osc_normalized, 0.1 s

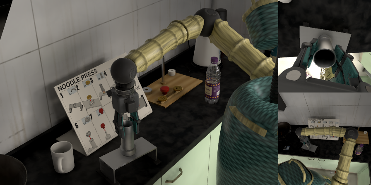R 460 260 978, 0 -1 -100, -11 -99 1, 45. Base. Camera -529 912 1770, 71 -51 -48, -60 -80 -3

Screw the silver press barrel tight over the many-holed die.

[0.001, -0.002, -0.002, -0.003, 0.004, -0.311, 0.90, 0.000, 0.000, 0.000]
